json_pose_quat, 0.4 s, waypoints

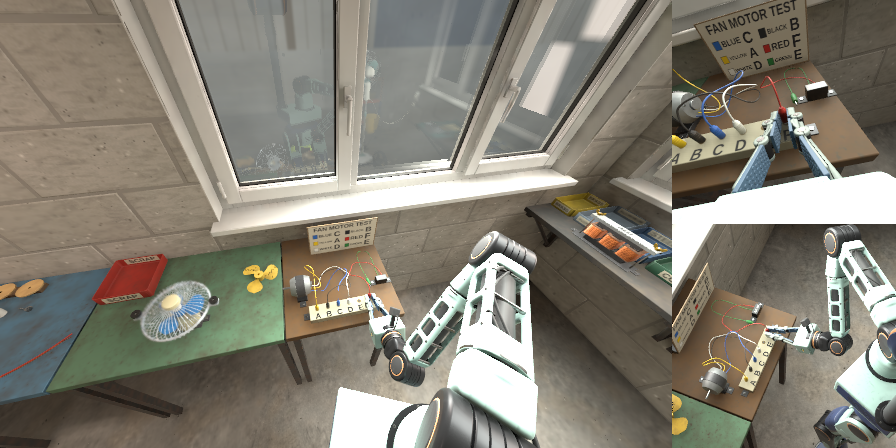R 433 104 809, 84 35 -41, 39 -92 3, 13. Base. Camera 1 151 1581, 72 14 -68, 19 -98 0
{"arm": {"position": [0.433, 0.104, 0.809], "rotation": [0.096, -0.821, -0.176, -0.534], "gripper": 0.013}, "base": [0.000, 0.000, 0.000]}

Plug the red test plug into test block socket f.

{"arm": {"position": [0.433, 0.104, 0.812], "rotation": [0.096, -0.823, -0.176, -0.531], "gripper": 0.027}}
